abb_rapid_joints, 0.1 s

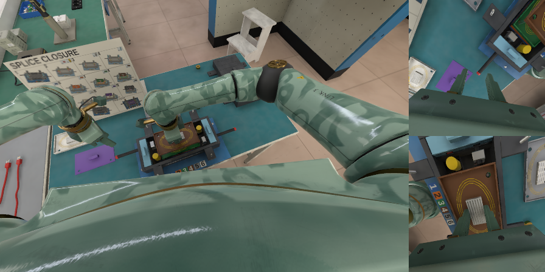R joints 73 -3 -99 90 99 -99 21, 334 87 108, 0 0 -100, 97 26 0, 31. L joints 43 73 -59 126 99 -99 31, 333 329 148, 0 -1 -100, -77 -64 0, 42. Torso joints 401. Base. Camera 104 -6 615, 40 -4 -92, -10 -99 0
T_ROB_R: MoveAbsJ [73.3,-2.6,-99.5,90.1,98.8,-98.6,21.3], vmax, fine, tool0;
T_ROB_R: g_MoveTo 31.1;
T_ROB_L: MoveAbsJ [43.3,73.2,-59.3,126.3,98.7,-99.2,31.1], vmax, fine, tool0;
T_ROB_L: g_MoveTo 42.1;
Set_torso [401.5];
Set_base [0.0,0.0,0.0];

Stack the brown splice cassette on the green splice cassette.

T_ROB_R: MoveAbsJ [72.4,-2.5,-99.8,89.4,97.6,-97.9,20.6], vmax, fine, tool0;
T_ROB_R: g_MoveTo 0.4;
Set_base [-0.1,0.2,0.0];
